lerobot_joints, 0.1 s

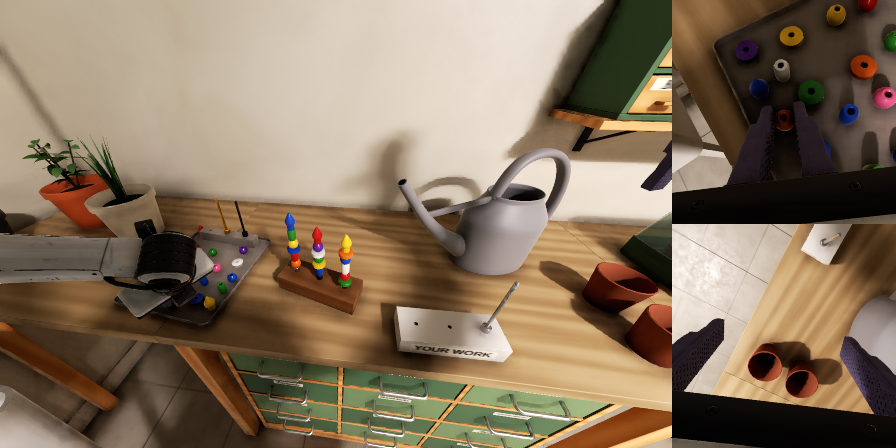R joints 155 55 -125 84 -58 115 -85, 392 -387 327, 0 0 -100, 94 34 0, 128. L joints 111 61 -125 126 -123 93 129, 434 403 22, 29 54 -79, 88 -48 0, 22. Torso joints 306. Base. Head 6 35. Camera 158 9 442, 81 9 -57, 10 -99 0
{"right_j1.pos": 155.0, "right_j2.pos": 54.5, "right_j3.pos": -124.9, "right_j4.pos": 83.6, "right_j5.pos": -58.0, "right_j6.pos": 114.8, "right_j7.pos": -84.9, "right_grip.pos": 100, "left_j1.pos": 110.5, "left_j2.pos": 60.6, "left_j3.pos": -125.4, "left_j4.pos": 125.8, "left_j5.pos": -122.9, "left_j6.pos": 93.4, "left_j7.pos": 128.7, "left_grip.pos": 17, "t1.pos": 306.0, "forward.pos": 0.0, "left.pos": 0.0, "turn_left.pos": 0.0, "pan.pos": 6.0, "tilt.pos": 35.0}

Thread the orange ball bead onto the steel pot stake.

{"right_j1.pos": 155.0, "right_j2.pos": 54.5, "right_j3.pos": -124.9, "right_j4.pos": 83.6, "right_j5.pos": -58.0, "right_j6.pos": 114.8, "right_j7.pos": -84.9, "right_grip.pos": 100, "left_j1.pos": 110.5, "left_j2.pos": 60.6, "left_j3.pos": -125.4, "left_j4.pos": 125.8, "left_j5.pos": -122.9, "left_j6.pos": 93.4, "left_j7.pos": 128.7, "left_grip.pos": 0, "t1.pos": 306.0, "forward.pos": -0.1, "left.pos": 0.0, "turn_left.pos": 0.0, "pan.pos": 6.0, "tilt.pos": 35.0}
